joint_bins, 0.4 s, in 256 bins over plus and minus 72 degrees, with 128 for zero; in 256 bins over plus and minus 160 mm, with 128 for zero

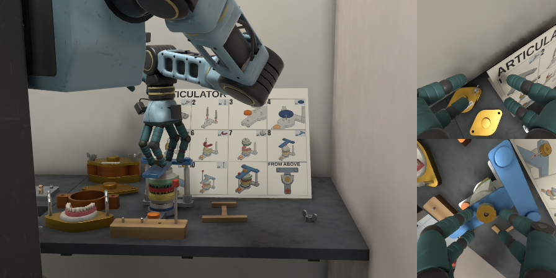R joints 57 -3 -80 84 55 -99 83, 365 95 134, 0 -5 -100, 100 -2 0, 36, tips 19 -26 131, 19 26 131, -19 26 131, -19 -26 131. L joints 81 78 -87 126 -130 68 -33, 512 320 270, 60 12 -79, 5 -99 -11, 49, tips 18 33 116, 19 -33 116, -19 -32 116, -19 32 116. Torso joints 844. Base. Camera -428 -743 398, 73 65 -19, 66 -75 -1

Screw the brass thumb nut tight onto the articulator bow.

138 127 119 125 136 138 58 81 128 128 128 128 128 128 128 128 128 128 128 128 128 128 128 128 128 128 128 113 128 128 128 128 128 128 128 128 128 128 128 128 128 128 128 128
